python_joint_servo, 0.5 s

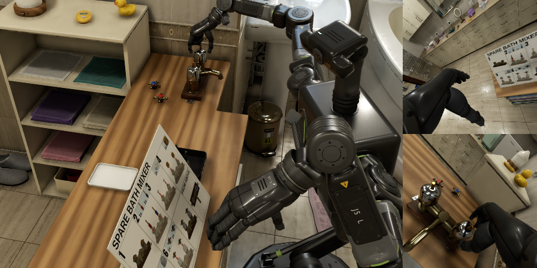R joints 65 110 -66 66 126 -59 -43, 295 -750 926, 0 0 -100, 99 -10 0, 39, tips 15 9 124, 14 84 125, 6 44 76, -10 40 64, -21 40 57. L joints 129 66 -60 93 89 -115 27, 406 392 1215, 0 0 -100, -100 0 0, 96, tips 15 12 123, 21 -106 124, 4 -106 125, -13 -107 122, -28 -104 102. Torso joints 197. Base. Camera 579 870 1838, -14 -76 -64, -99 16 2
right.servo_j([1.142, 1.918, -1.145, 1.157, 2.204, -1.028, -0.744])
right.gripper.move(0.039)
right.move_thumb(0.015, 0.009, 0.124)
right.move_index(0.014, 0.084, 0.125)
right.move_middle(0.006, 0.044, 0.076)
right.move_ring(-0.010, 0.040, 0.064)
right.move_little(-0.021, 0.040, 0.057)
left.servo_j([2.253, 1.146, -1.041, 1.630, 1.550, -2.005, 0.467])
left.gripper.move(0.096)
left.move_thumb(0.015, 0.012, 0.123)
left.move_index(0.021, -0.106, 0.124)
left.move_middle(0.004, -0.106, 0.125)
left.move_ring(-0.013, -0.107, 0.122)
left.move_little(-0.028, -0.104, 0.102)
torso.move(0.197)
base.move(0.000, 0.000, 0.000)

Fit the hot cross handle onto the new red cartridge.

right.servo_j([1.095, 1.880, -0.944, 1.153, 2.124, -1.156, -0.709])
right.move_middle(0.006, 0.043, 0.074)
right.move_ring(-0.010, 0.040, 0.066)
right.move_little(-0.021, 0.040, 0.060)
